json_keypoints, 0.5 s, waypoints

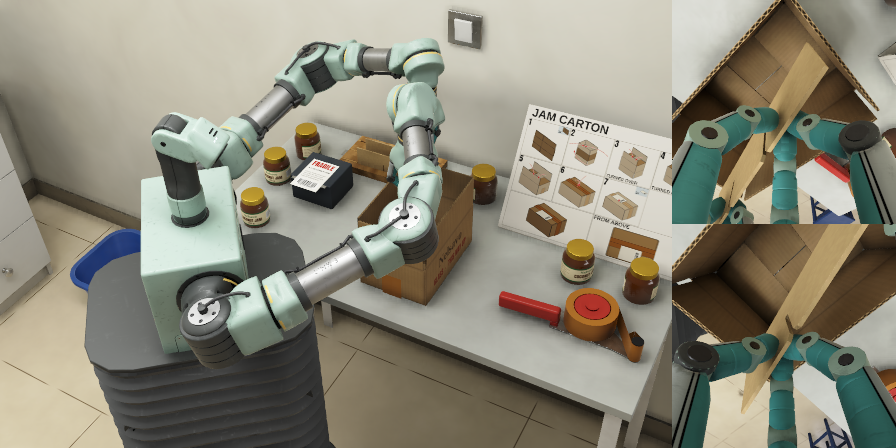R 475 140 260, 4 11 -99, 92 -38 0, 0, tips 0 -12 144, 5 0 145, -4 0 146. L 521 256 263, 0 0 -100, 81 59 0, 4, tips 0 9 146, 11 -7 147, -8 -3 146. Base. Camera 153 -1205 1380, 8 75 -65, 98 -17 -7
{"right": {"points": [469.4, 126.5, 378.9, 465.4, 143.9, 259.8, 483.8, 136.2, 259.8], "thumb": [0.0, -12.3, 143.9], "index": [5.3, 0.4, 145.3], "middle": [-4.0, 0.0, 145.7]}, "left": {"points": [520.7, 255.9, 382.8, 530.4, 262.8, 262.8, 510.8, 248.6, 262.8], "thumb": [0.0, 9.1, 145.9], "index": [11.0, -6.7, 147.2], "middle": [-7.7, -3.4, 146.1]}, "base": [0.0, 0.0, 0.000]}

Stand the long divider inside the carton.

{"right": {"points": [469.4, 126.5, 379.0, 446.3, 151.7, 260.0, 502.8, 128.3, 259.8], "thumb": [0.0, 13.3, 126.3], "index": [-29.9, -17.6, 108.2], "middle": [32.1, -18.3, 106.4]}, "left": {"points": [520.6, 256.0, 382.9, 538.3, 268.7, 262.8, 502.9, 243.0, 262.9], "thumb": [0.0, 19.7, 145.7], "index": [17.5, -10.0, 146.4], "middle": [-16.7, -9.4, 146.1]}, "base": [0.0, 0.1, 0.000]}
